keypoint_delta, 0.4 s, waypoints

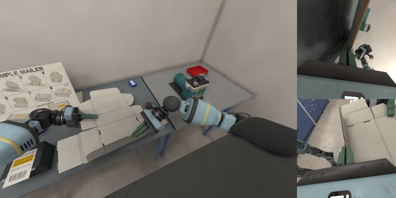R -57 451 207, -75 49 -45, -53 -2 85, 3. L -283 465 305, 90 34 26, 33 -94 9, 4. Base. Camera 1334, 0 73 69, 100 0 0

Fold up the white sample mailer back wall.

R494499506506502495510504487 L515465501492525495490514505
